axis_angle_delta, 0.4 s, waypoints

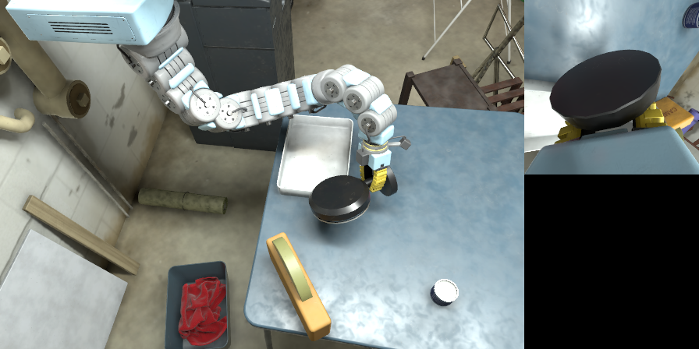R 685 -123 844, 5 -34 -94, 55 -77 31, 17. Camera 606 -733 1888, -19 49 -85, 98 19 -11

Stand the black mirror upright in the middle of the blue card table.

position: 3.4 -0.7 -1.6; rotation: -0.47 0.51 0.72 27.6; gripper: 0.0
